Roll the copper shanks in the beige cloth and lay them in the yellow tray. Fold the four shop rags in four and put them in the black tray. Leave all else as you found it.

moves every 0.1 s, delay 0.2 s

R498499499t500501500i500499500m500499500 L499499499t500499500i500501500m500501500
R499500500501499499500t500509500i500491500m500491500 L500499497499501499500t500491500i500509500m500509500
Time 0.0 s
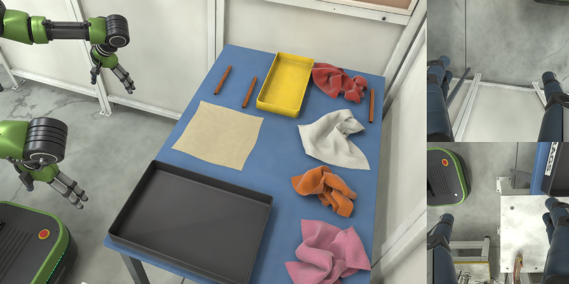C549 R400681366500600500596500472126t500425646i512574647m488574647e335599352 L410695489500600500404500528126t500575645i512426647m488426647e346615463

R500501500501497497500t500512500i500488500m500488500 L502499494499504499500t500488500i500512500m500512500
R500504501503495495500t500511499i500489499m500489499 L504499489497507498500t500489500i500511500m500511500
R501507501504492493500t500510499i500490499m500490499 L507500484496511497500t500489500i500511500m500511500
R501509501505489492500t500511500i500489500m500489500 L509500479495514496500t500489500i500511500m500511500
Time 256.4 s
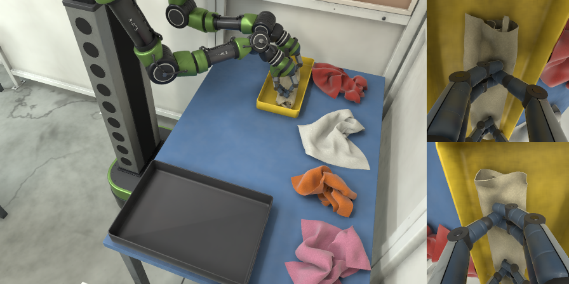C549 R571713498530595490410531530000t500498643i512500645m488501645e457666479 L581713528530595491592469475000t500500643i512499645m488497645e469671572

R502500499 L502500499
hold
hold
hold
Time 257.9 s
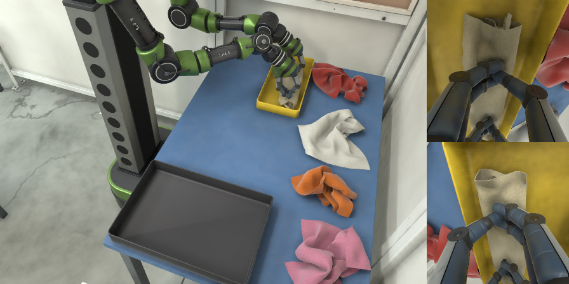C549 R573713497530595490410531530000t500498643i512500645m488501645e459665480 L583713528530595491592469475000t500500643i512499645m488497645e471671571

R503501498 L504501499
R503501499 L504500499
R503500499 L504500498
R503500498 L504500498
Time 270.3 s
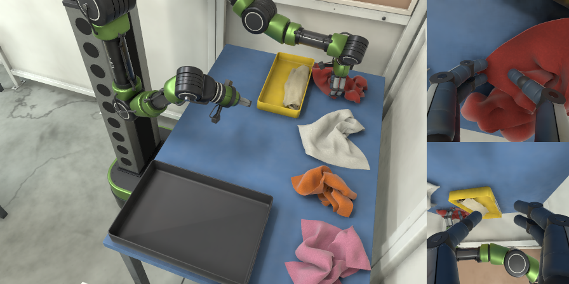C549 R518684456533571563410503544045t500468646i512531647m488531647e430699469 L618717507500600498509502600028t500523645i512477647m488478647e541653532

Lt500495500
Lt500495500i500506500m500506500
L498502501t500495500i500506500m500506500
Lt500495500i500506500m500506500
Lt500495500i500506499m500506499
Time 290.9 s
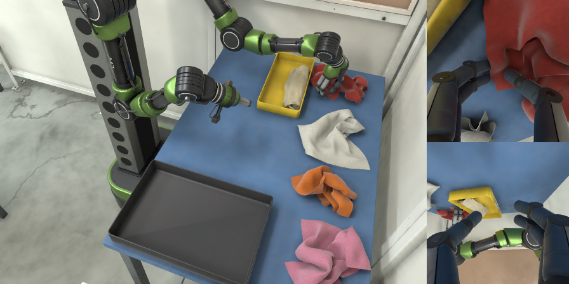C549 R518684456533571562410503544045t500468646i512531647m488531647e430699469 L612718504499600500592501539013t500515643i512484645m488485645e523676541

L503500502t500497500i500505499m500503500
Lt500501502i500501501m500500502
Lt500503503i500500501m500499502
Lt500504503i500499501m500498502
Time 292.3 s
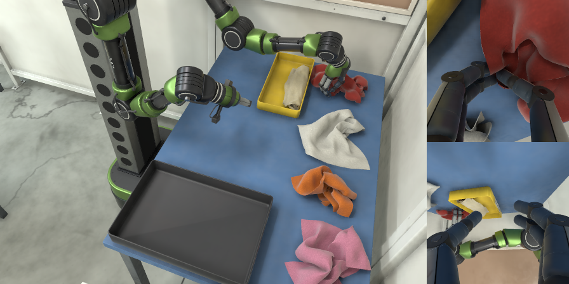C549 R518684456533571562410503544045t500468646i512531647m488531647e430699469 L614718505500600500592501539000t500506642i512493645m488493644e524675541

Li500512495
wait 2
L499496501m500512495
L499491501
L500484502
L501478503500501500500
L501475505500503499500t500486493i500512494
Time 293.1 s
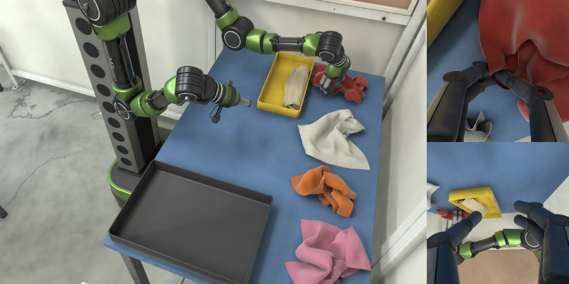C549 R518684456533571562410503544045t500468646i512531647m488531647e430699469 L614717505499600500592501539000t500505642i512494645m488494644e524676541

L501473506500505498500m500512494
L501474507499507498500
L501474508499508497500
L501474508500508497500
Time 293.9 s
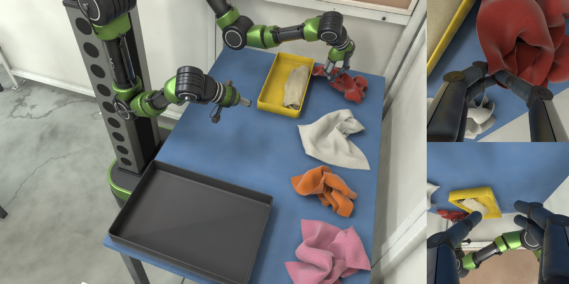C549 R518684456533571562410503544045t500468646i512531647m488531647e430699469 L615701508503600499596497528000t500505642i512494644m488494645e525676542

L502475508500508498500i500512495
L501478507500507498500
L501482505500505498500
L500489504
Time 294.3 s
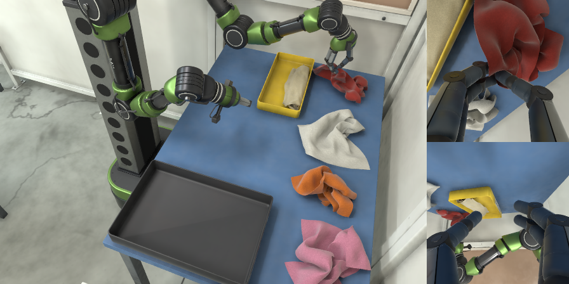C549 R518684456533571563410503544045t500468646i512531647m488531647e430699469 L616693511506600498598494518000t500505642i512494644m488494645e526676544

Lm500513494
L499497501500501500500
hold
hold
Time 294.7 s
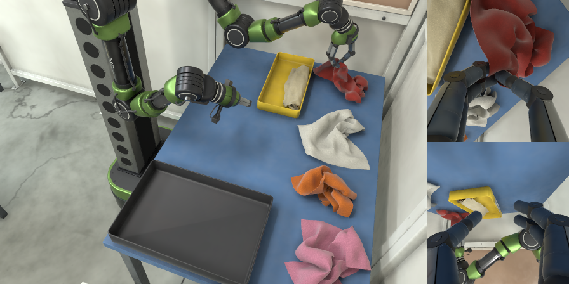C549 R518684456533571562410503544045t500468646i512531647m488531647e430699469 L617689512508600498599492514000t500505642i512495644m488494645e526675544

hold
hold
hold
hold
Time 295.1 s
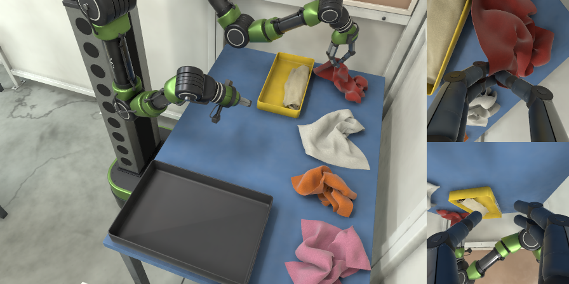C549 R518684456533571562410503544045t500468646i512531647m488531647e430699469 L617689512508600498599493513000t500505642i512495644m488494645e526675544

hold
R499498501 L499499501
R499496500e501496499 L499496501e500496500
R499491500e501492499 L499491501e500491500
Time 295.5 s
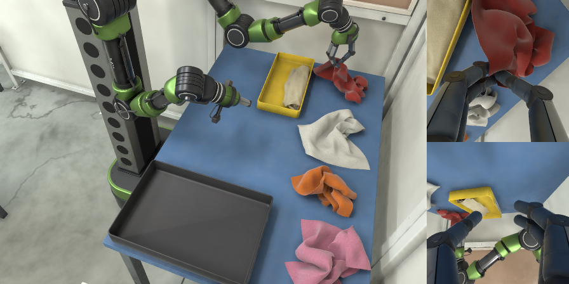C549 R518684456533571562410503544045t500468646i512531647m488531647e430699469 L617689512508600498599493513000t500505642i512495644m488494645e526675544

R499486500e501486500 L499485501e500485500
R499481501e500481500 L499480501e500480500
R499476501e501476499 L499475500e501476500
R499471501e502474498 L499471500e502472499
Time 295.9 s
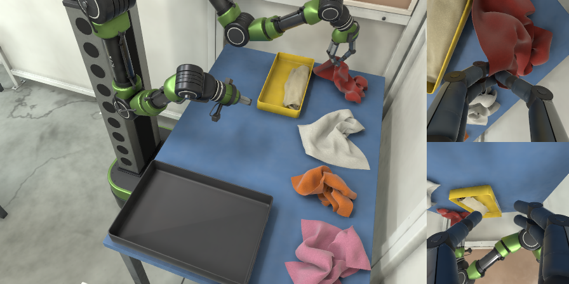C549 R518682456533571562410503544045t500468646i512531647m488531647e430697469 L617686512508600498599493513000t500505642i512495644m488494645e526673544

R499466500e505473496 L499466500e503470499
R499468500e504472497 L499468501e502471499
R499469500e503472498 L500469501e502471499
R499471501e502472499 L499471501e501472500
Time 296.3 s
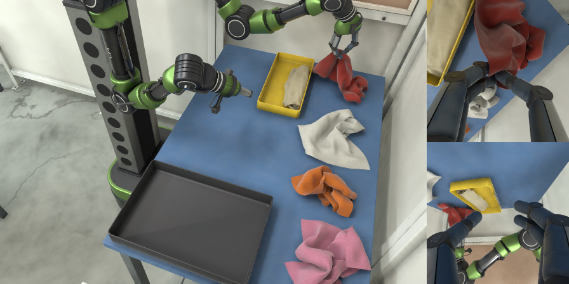C549 R518673456533571562410503544045t500468646i512531647m488531647e430689469 L617678512508600498599493513000t500505642i512495644m488494645e527665544

R499471501e502472499 L499471500e501472500
R500473501e501473500 L499473500e500472500
R500472500e501473499 L499472500e500472500
R499472500e501472499 L499471501e501472500
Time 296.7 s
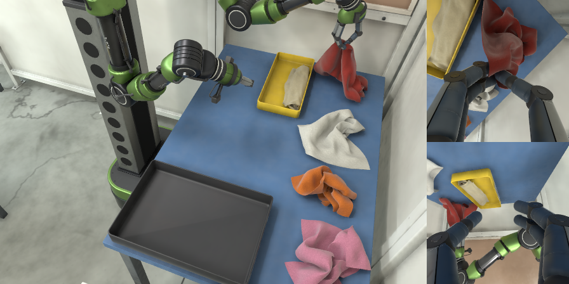C549 R518663456533571562410503544045t500468646i512531647m488531647e431680468 L617668512508600498599493513000t500505642i512495644m488494645e527656544

R499472500e501472499 L499471501e501472500
R499473501e500472500 L499472501e500472500
R499472501e501472499 L499472501e501472500
R499472501e501472499 L499472500e500472500
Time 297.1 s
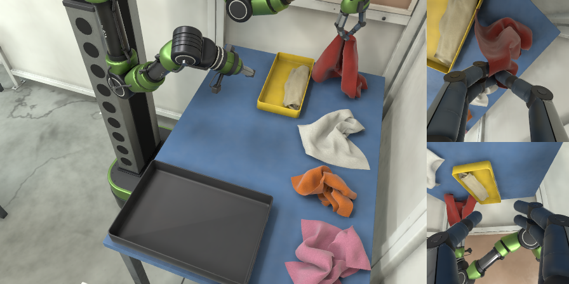C549 R518654456533571562410503544045t500468646i512531647m488531647e431671468 L617659512508600498599493513000t500505642i512495644m488494645e527647544

R499472501e501472500 L499473500e500472500
R499471500e501472499 L499471500e501471500
R499472500e500472500 L499472501e500472500
R499472500e501472499 L499471501e501471500
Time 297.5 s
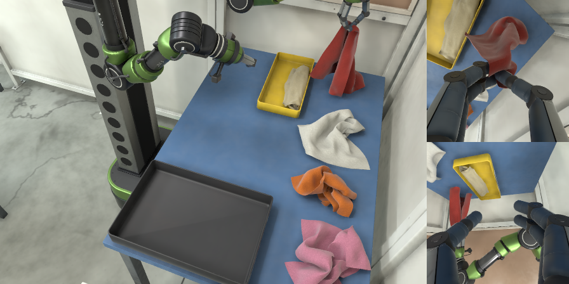C549 R518645456533571562410503544045t500468646i512531647m488531647e431662468 L617650512508600498599493513000t500505642i512495644m488494645e527638544

R499471501e501472499 L499471501e501471500
R499471501e501472499 L499470501e501471500
R499471501e501472499 L499470501e501471500
R499472501e501472499 L499471500e501471500
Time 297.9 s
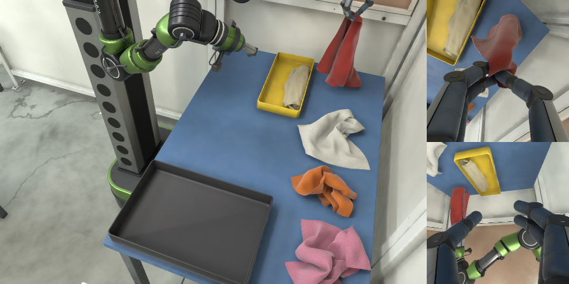C549 R518636456533571562410503544045t500468646i512531647m488531647e431653468 L617641512508600498599493513000t500505642i512495644m488494645e527629544

R499472501e501472499 L499472500e501472500
R499472500e501472499 L499472500e501472500
R499472500e501472499 L499472501e500472500
R499472500e501472499 L499472501e500472500
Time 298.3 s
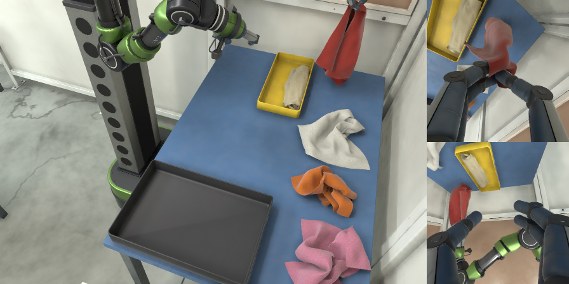C549 R518627456533571562410503544045t500468646i512531647m488531647e431644468 L617632512508600498599493513000t500505642i512495644m488494645e527619544

R499472501e501472499 L499471501e501472500
R499473501e500473500 L499472501e501472500
R499474501e499473500 L499474501e500473500
R498477501e497473502 L499477500e499474501
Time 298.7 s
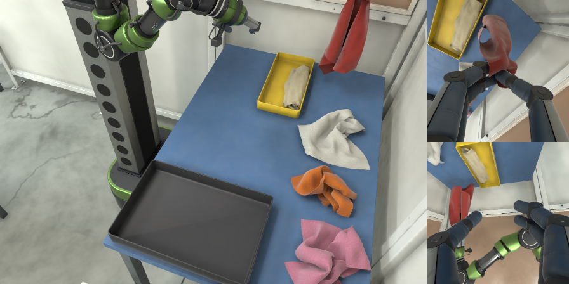C549 R518618456533571562410503544045t500468646i512531647m488531647e431635468 L617623512508600498599493513000t500505642i512495644m488494645e527610544

R498482501e497477502 L499482500e498478501
R498488501e498483501 L498487500e499484500
R499493500 L498493501
hold
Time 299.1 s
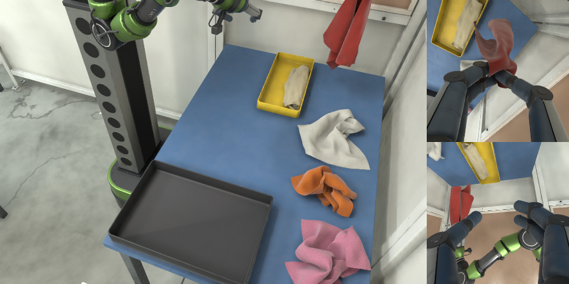C549 R518611456533571562410503544045t500468646i512531647m488531647e430626469 L617615512508600498599492513000t500505642i512495644m488494645e527602544

hold
hold
hold
hold
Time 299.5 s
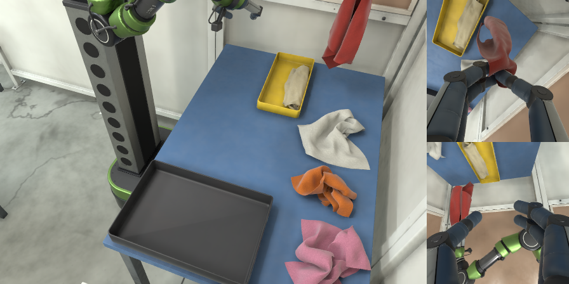C549 R518609456533571562410503544045t500468646i512531647m488531647e430624469 L617614512508600498599493513000t500505642i512495644m488494645e526600544

hold
hold
hold
hold
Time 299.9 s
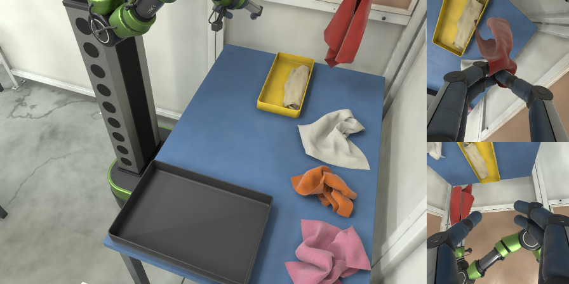C549 R518609456533571562410503544045t500468646i512531647m488531647e430624469 L617614512508600498599493513000t500505642i512495644m488494645e526600544

hold
hold
hold
hold
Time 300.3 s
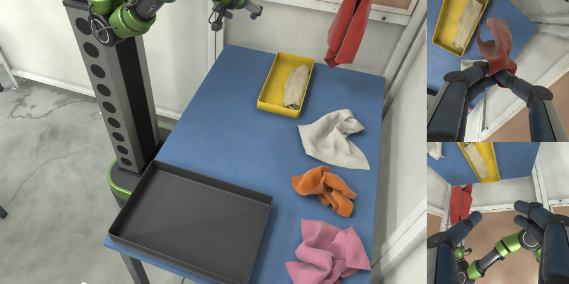C549 R518609456533571562410503544045t500468646i512531647m488531647e430624469 L617614512508600498599493513000t500505642i512495644m488494645e526600544

hold
hold
hold
hold
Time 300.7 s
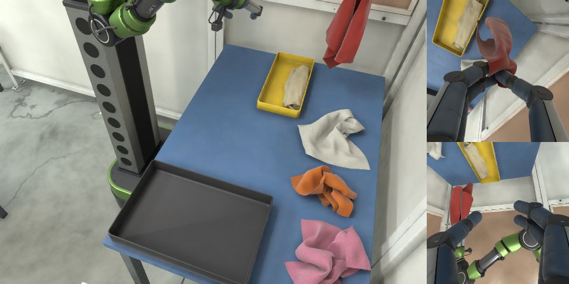C549 R518609456533571562410503544045t500468646i512531647m488531647e430624469 L617614512508600498599493513000t500505642i512495644m488494645e526600544

hold
hold
hold
hold
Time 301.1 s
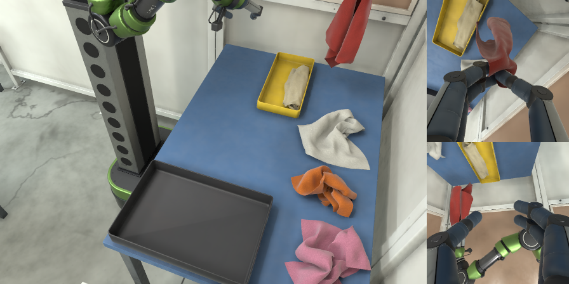C549 R518609456533571562410503544045t500468646i512531647m488531647e430624469 L617614512508600498599493513000t500505642i512495644m488494645e526600544

hold
hold
hold
hold
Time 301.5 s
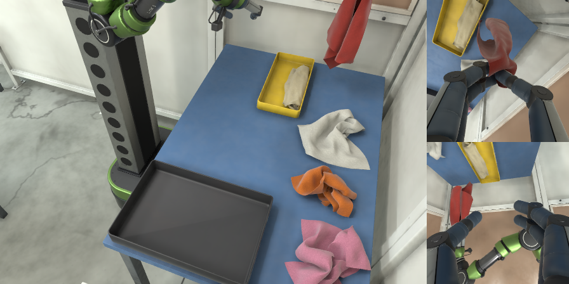C549 R518609456533571562410503544045t500468646i512531647m488531647e430624469 L617614512508600498599493513000t500505642i512495644m488494645e526600544

hold
hold
hold
hold
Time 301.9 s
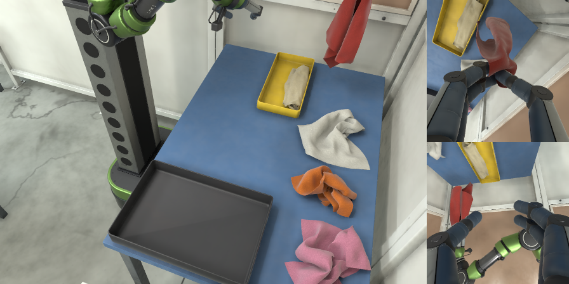C549 R518609456533571562410503544045t500468646i512531647m488531647e430624469 L617614512508600498599493513000t500505642i512495644m488494645e526600544

hold
hold
hold
hold
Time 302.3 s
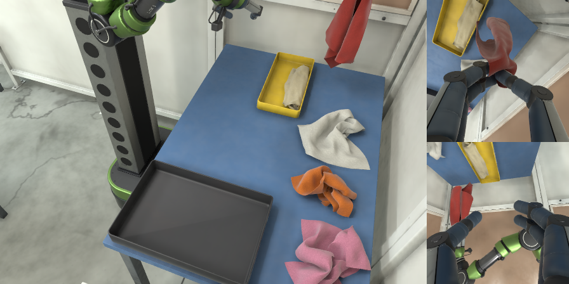C549 R518609456533571562410503544045t500468646i512531647m488531647e430624469 L617614512508600498599493513000t500505642i512495644m488494645e526600544

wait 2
L498498500499498499500
L496496500498495498500
L494494500496492496500
L492493500495489495500
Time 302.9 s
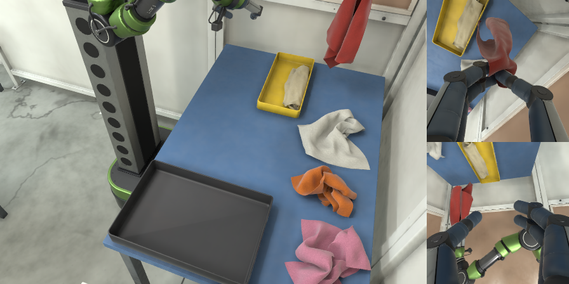C549 R518609456533571562410503544045t500468646i512531647m488531647e430624469 L617614512508600498599492514000t500505642i512495644m488494645e526600544

L491492500495487494500
L491492499495487494500
L491492499495487494500
L491492499494486494500
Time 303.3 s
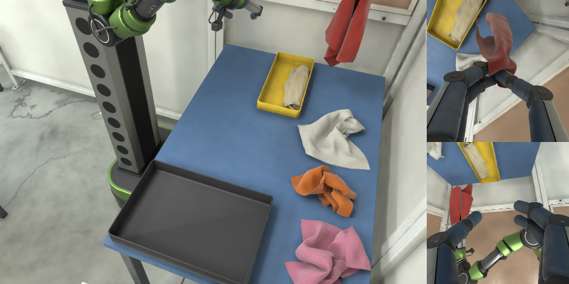C549 R518609456533571562410503544045t500468646i512531647m488531647e430624469 L615612512513599494596489525000t500505642i512495644m488494645e524602545

L491492500494486495500
L491492500494486495500
L491492499494486494500
L490493499495486494500t500486493
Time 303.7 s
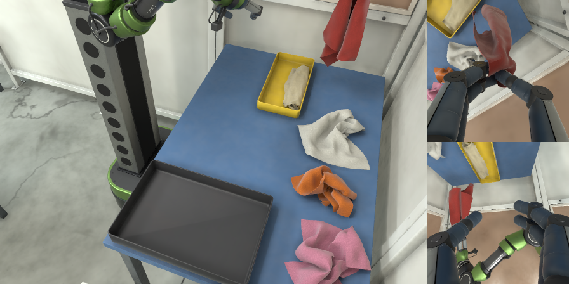C549 R518609456533571562410503544045t500468646i512531647m488531647e430624469 L613610511521597490590485540000t500504642i512495645m488494645e521604544

L490493499494487494500
L489494498494487495500
L489495497492487496500i500513494
L488497497491488496500
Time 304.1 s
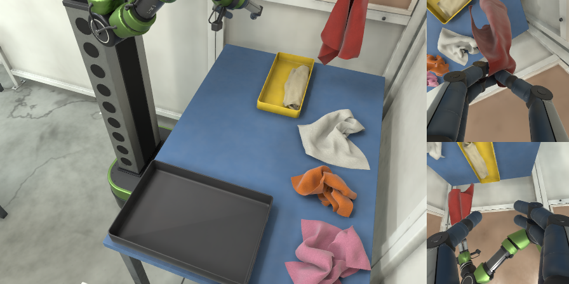C549 R518609456533571562410503544045t500468646i512531647m488531647e430624469 L610607511529595488582482555000t500504642i512494645m488494645e518606544

L488498497490488497500
L487499497490488497500
L487499496490488497500
L486500496490489497500
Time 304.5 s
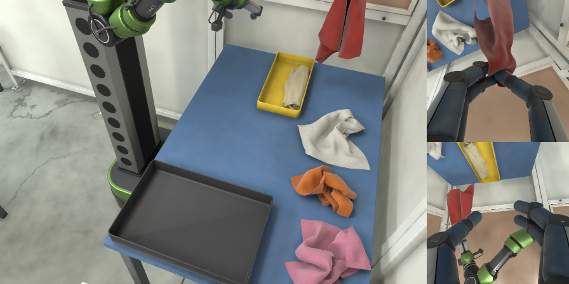C549 R518609456533571563410503544045t500468646i512531647m488531647e430624469 L607606509535592483572484567000t500504642i512494645m488494645e515608544

L487500496490489496500
L487499496490489496500
L487499496489488497500
L487499496489488497500
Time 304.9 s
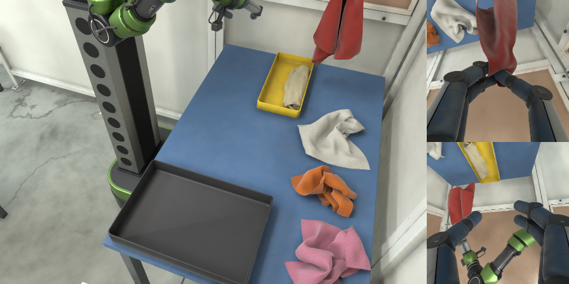C549 R518609456533571562410503544045t500468646i512531647m488531647e430624469 L603606508541588478563490577000t500504642i512494645m488494645e511610545

L487499496489488497500
L487500496490489497500
L487500496490489497500
L487499496490489497500
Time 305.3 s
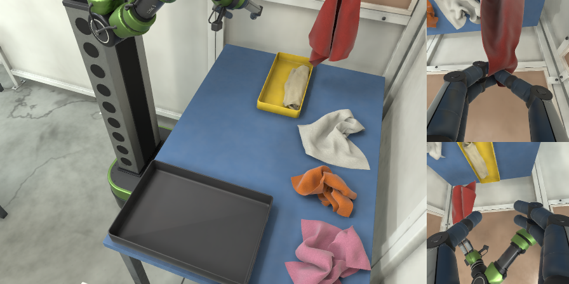C549 R518609456533571562410503544045t500468646i512531647m488531647e430624469 L599606506548584473551498586000t500504642i512494645m488494645e507612545

L486499496490488497500
L486500496490488496500
L487499495489488496500
L487500495489488497500
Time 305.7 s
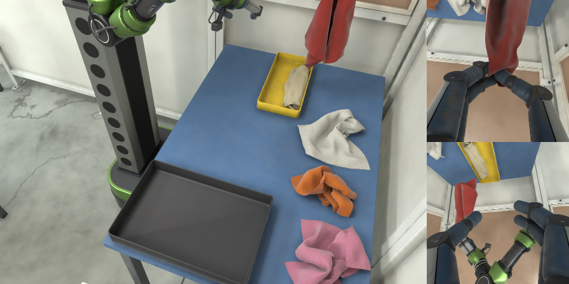C549 R518609456533571563410503544045t500468646i512531647m488531647e430624469 L595606504554579471540507591000t500504642i512494645m488494645e504614546

L487499496489489497500
L487499496490489497500
L487500496490489496500
L487500496490488497500
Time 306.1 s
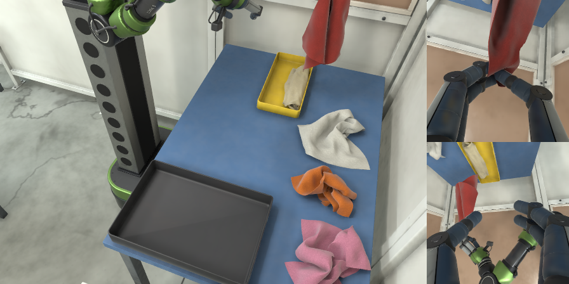C549 R518609456533571563410503544045t500468646i512531647m488531647e430624469 L592606503561573469528517595000t500504642i512494645m488494645e500615547

L487500495489488497500
L487499496490489497500
L489500496491490497500
L491500497493492498500
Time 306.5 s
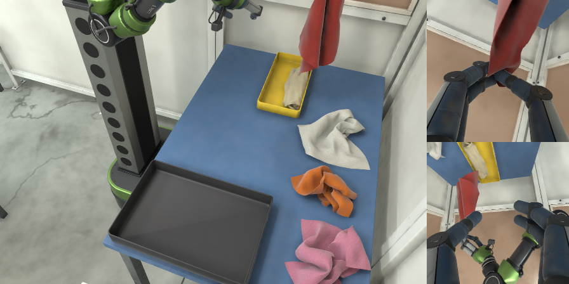C549 R518609456533571563410503544045t500468646i512531647m488531647e430624469 L588606501568567470516527595000t500504642i512494645m488494645e497617547

hold
L496499500
hold
hold
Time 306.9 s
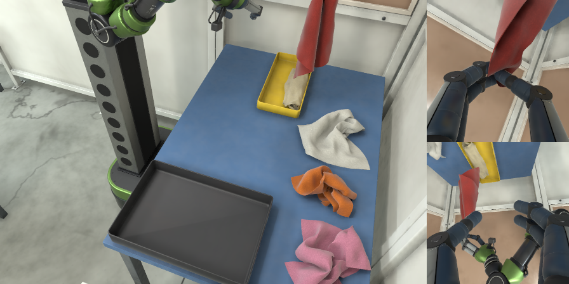C549 R518609456533571563410503544045t500468646i512531647m488531647e430624469 L585606500573562471507535593000t500504642i512494645m488494645e494617548

hold
hold
L499499501500500499500
B500493500
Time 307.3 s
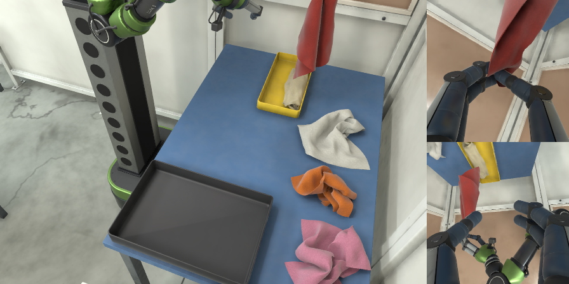C549 R518609456533571563410503544045t500468646i512531647m488531647e430624469 L585606500573562471507535593000t500504642i512494645m488494645e494617548

B499482500
B498469500
B497459500
B497450500
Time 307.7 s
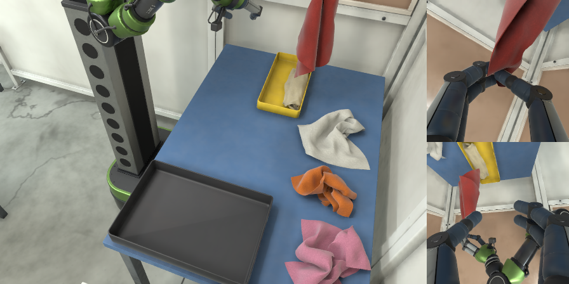C549 R518609454533571562410503544045t500468646i512531647m488531647e429624466 L584606498573562471508535593000t500504642i512494645m488494645e493618545

B497444500
B497442499
B497443499
B497448500
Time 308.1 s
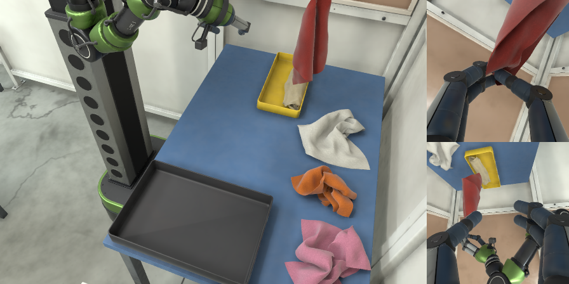C549 R508609434533571562410503544045t500468646i512531647m488531647e420624448 L574605478573562471508535593000t500504642i512494645m488494645e484618527

B497455500
R500499505 B498464500
B499475500
B500489500
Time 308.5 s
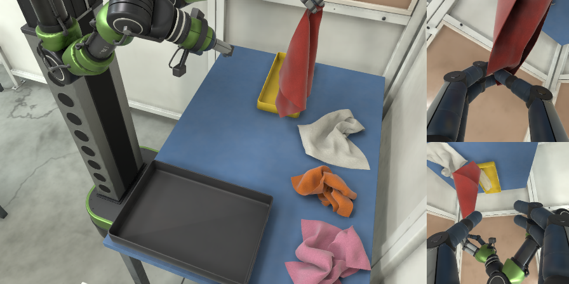C549 R499609413533571563410503544045t500468646i512531647m488531647e410624427 L565606457573562471508535594000t500504642i512494645m488494645e475618506

hold
hold
hold
L498499499
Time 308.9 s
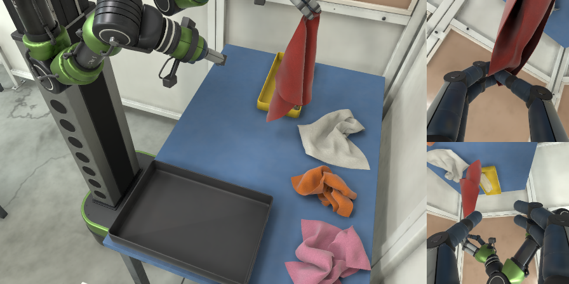C549 R496609407533571563410503544045t500468646i512531647m488531647e408624421 L562605451573562471508535594000t500504642i512494645m488494645e472618501

L497499496500500500500
L497499497
hold
hold
